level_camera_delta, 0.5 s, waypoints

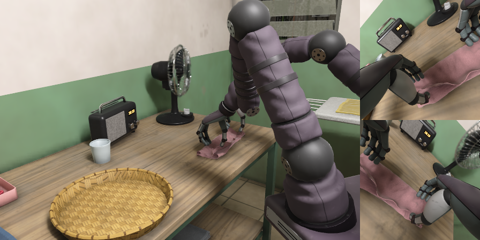R 223 469 1236, 0 100 0, -89 0 46, 48, tips 15 11 140, 21 74 141, 4 75 140, -13 74 136, -28 77 121. L 124 472 1089, 0 100 0, 85 0 -53, 40, tips 15 -14 140, 21 -68 141, 4 -68 141, -13 -69 136, -28 -71 121. Camera 1339, -1 32 95, 100 3 0

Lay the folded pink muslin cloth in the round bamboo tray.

R502495506499463501491t500506499i500494499m500496500r500497500l500498500 L489502503500500500481t500494499i500512499m500510499r500510500l500510500
